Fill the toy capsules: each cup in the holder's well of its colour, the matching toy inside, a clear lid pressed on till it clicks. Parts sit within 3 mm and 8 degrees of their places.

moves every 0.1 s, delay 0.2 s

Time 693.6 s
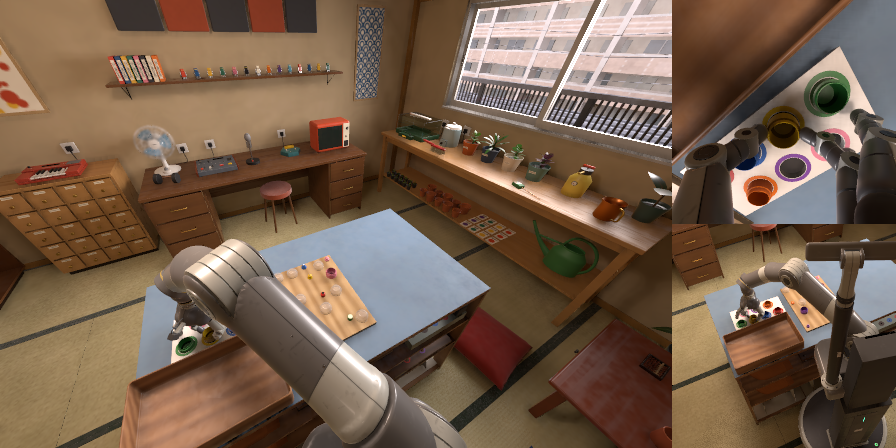C538 R390697359497600500404497526042t500466676i530595676m500531678r470595676e458572312

Rt500499500m500501500
Rt500498500m500502500
Rt500496500m500503500
Rt500495500m500504500
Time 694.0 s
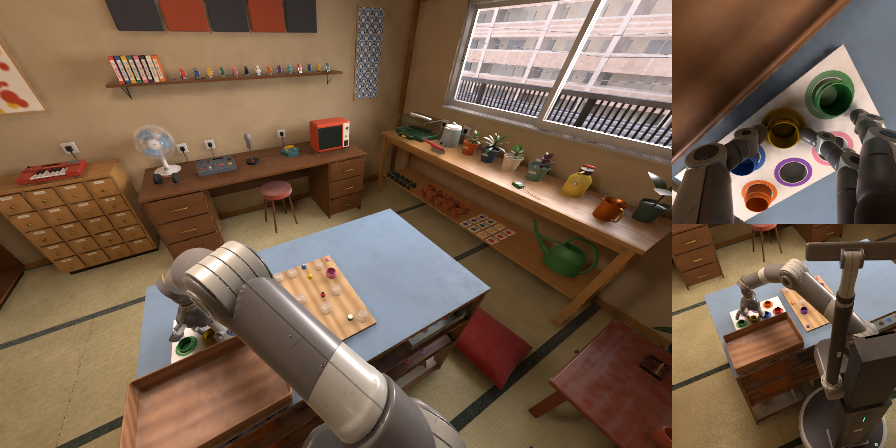C538 R390699359497600501404497526044t500465676i530595676m500533678r470595676e458573313

Ri500505497r500505497
Ri500517491r500517491
Rt500499500i500520488r500520488
Ri500516490m500501500r500516490
Ri500513490r500514490
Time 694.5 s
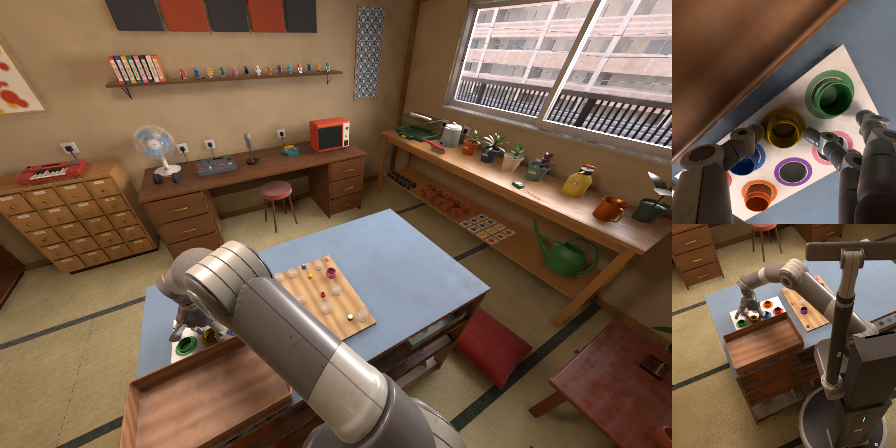C538 R390699359497600501404497526053t500461676i530606671m500537678r470605671e458573313

Ri500510492r500510492
Ri500507494r500507494
R501499500i500504496
R501495500r500502498
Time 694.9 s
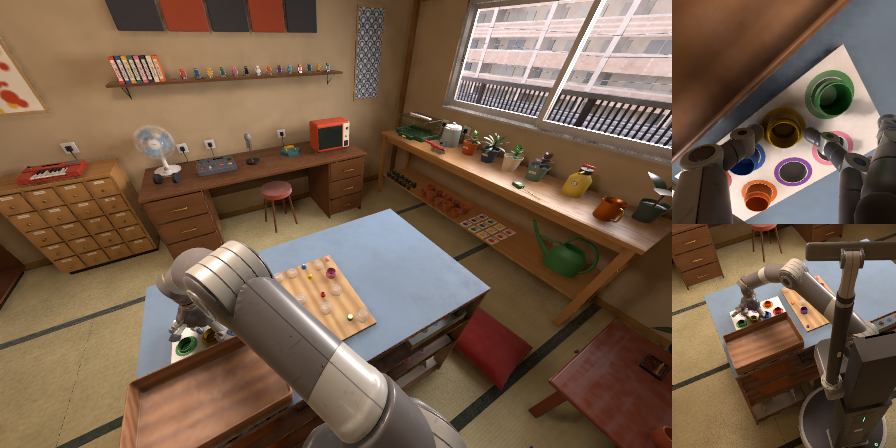C538 R390699359497600501404497526053t500461676i530622660m500537678r470622660e458573313

R501489500
R506480501
R514474503i500501500
R528472507
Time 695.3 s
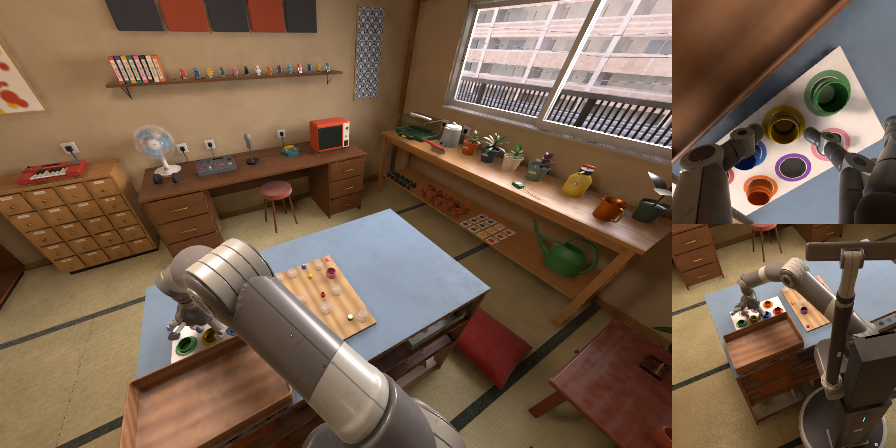C538 R390696359497600501404497526053t500461676i530624657m500537678r470624657e459571312

R541475510
R548481511500499499500e527472498
R552488511e526476499
R553494512500498499500e527479502
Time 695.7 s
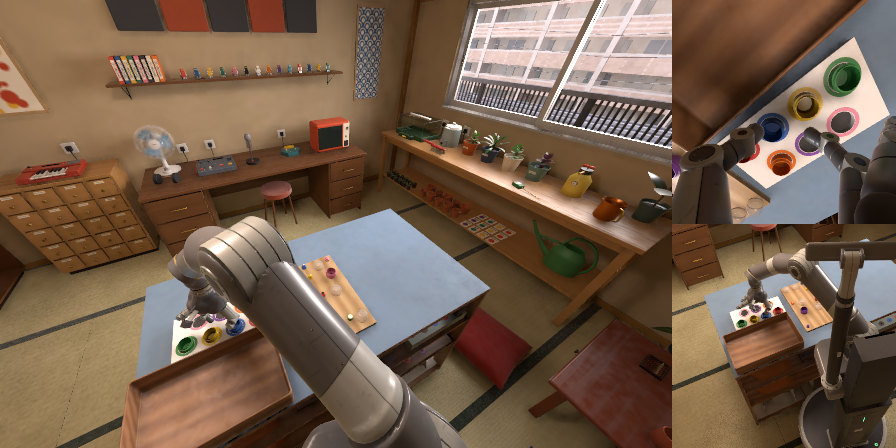C538 R404684362497600501404496526053t500461676i530625657m500537678r470624657e468560311

R554497513e527483505
R554499513499498499500e526485505
R553500512499498499500e525487505
R553500512500498500500e524488504
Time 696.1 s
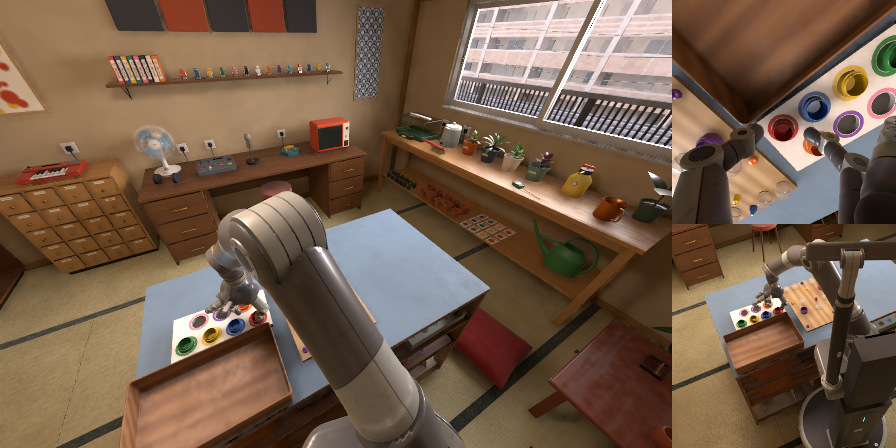C538 R427682368497600501403497523053t500461676i530625657m500537678r470624657e480550312

R553500512500498500500e524489504
R553500512500498499500
R550501512500498499500
R538506509
